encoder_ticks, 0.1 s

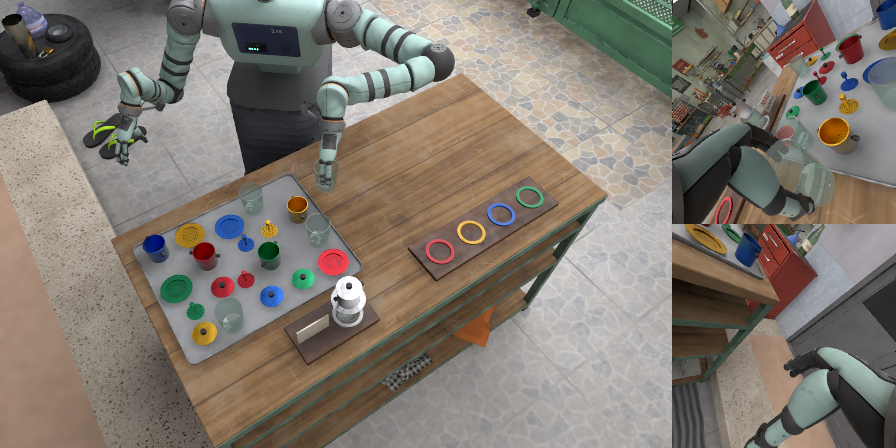R joints 14 22 21 137 65 -132 66, 425 -367 794, 0 0 -100, 94 -33 0, 81, tips 13 -10 103, 18 89 104, 3 90 105. L joints 84 80 -62 126 86 -90 102, 526 221 900, 0 -1 -100, -100 -5 0, 55, tips 13 -5 104, 17 -73 105, 3 -73 105. Torso joints 146. Base. Camera 1421 345 1961, -57 -6 -82, -11 99 0
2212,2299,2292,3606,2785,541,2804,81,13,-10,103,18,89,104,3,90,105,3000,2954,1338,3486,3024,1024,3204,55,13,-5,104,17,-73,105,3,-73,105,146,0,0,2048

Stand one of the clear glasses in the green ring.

2212,2299,2291,3606,2784,541,2804,81,13,-10,103,18,89,104,3,90,105,2948,3053,1352,3469,3014,1079,3173,41,14,-27,102,17,-58,104,3,-64,104,147,0,0,2048
